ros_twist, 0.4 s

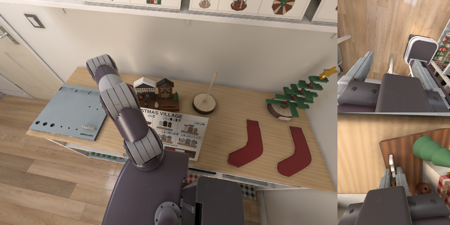R 354 -520 57, 1 -2 -100, 20 -98 2, 15. L 301 453 208, 0 0 -100, 0 -100 0, 94. Base. Head -80 59. Camera -46 -67 836, 9 -51 -86, -98 -17 0

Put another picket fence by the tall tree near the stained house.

right_twist: {linear: {x: 0.011, y: 0.009, z: 0.074}, angular: {x: 0.00, y: -0.01, z: -0.01}}
right_gripper: {position: 0.015}
left_twist: {linear: {x: 0.001, y: -0.001, z: 0.000}, angular: {x: 0.00, y: 0.00, z: 0.00}}
left_gripper: {position: 0.094}
cmd_vel: {linear: {x: 0.000, y: 0.000}, angular: {z: 0.000}}
head: {pan: 0.00, tilt: 0.00}
